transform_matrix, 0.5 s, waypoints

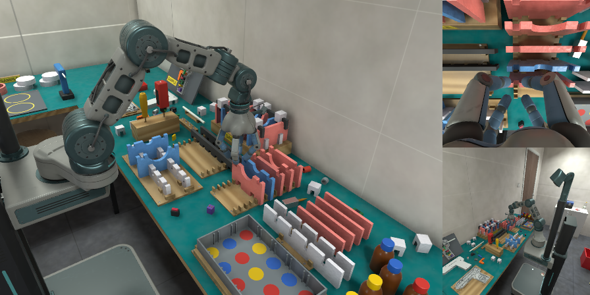R 539 -220 121, 0 0 -100, -72 -70 0, 37, tips 0 -28 158, 28 0 157, 0 28 157, -28 0 157. Base. Camera -9 -923 699, 48 70 -53, 83 -56 1
matrix: 0.698 -0.716 0.000 0.539 -0.716 -0.698 0.002 -0.220 -0.001 -0.001 -1.000 0.121; gripper: 0.037; thumb: 0.000 -0.028 0.158; index: 0.028 0.000 0.157; middle: 0.000 0.028 0.157; ring: -0.028 0.000 0.157
base: 0.000 0.000 0.000

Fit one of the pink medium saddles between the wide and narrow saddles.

matrix: 0.701 -0.713 0.003 0.540 -0.713 -0.701 -0.002 -0.219 0.003 -0.001 -1.000 0.091; middle: 0.000 0.029 0.157
base: 0.000 0.000 0.001
